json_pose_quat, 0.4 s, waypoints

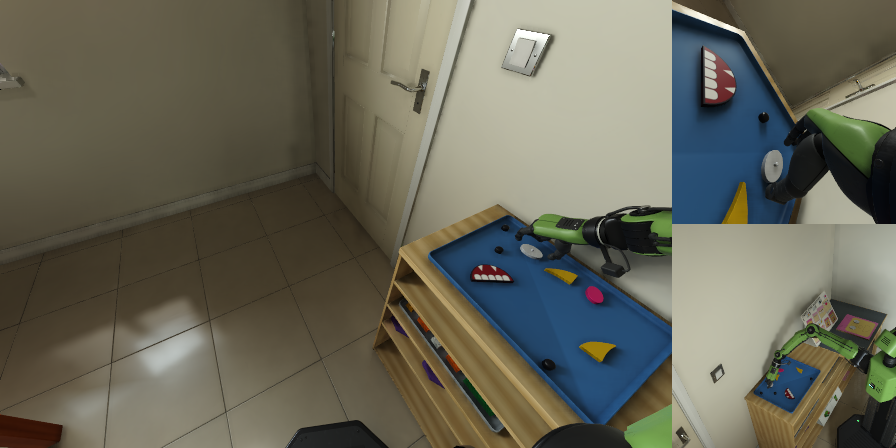R 488 -574 33, 22 -24 -94, 81 58 4, 44, tips 15 7 125, 15 87 125, 6 44 75, -10 40 65. Base. Head -7 46. Camera 130 -10 550, 69 -8 -72, -12 -99 0
{"arm": {"position": [0.488, -0.574, 0.033], "rotation": [0.158, 0.455, 0.874, -0.058], "gripper": 0.044, "thumb": [0.015, 0.007, 0.125], "index": [0.015, 0.087, 0.125], "middle": [0.006, 0.044, 0.075], "ring": [-0.010, 0.040, 0.065]}, "base": [0.000, 0.000, 0.000], "head": [-0.116, 0.799]}

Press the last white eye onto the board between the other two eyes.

{"arm": {"position": [0.488, -0.573, 0.017], "rotation": [0.172, 0.470, 0.861, -0.095], "middle": [0.006, 0.043, 0.074]}}
